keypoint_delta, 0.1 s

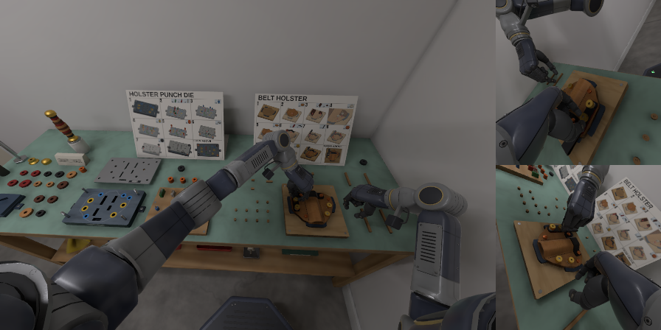R 352 569 301, -1 100 0, -57 0 82, 12, tips 15 28 124, 15 65 125, 7 43 74, -10 40 66, -22 39 59. L 178 588 367, 1 100 0, -84 1 54, 1, tips 14 -37 123, 16 -61 124, 7 -45 63, -10 -42 56, -22 -42 51. Base. Head 3 48. Camera 640, 0 75 67, 100 0 0

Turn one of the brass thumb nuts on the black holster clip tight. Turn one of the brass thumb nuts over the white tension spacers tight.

R500500499497499505502499497t500500500i500500500m500500500r500500499l501500500 L499501497494500502502501498t500502500i500498500m500500501r499500500l501501501 B500500500 E501500
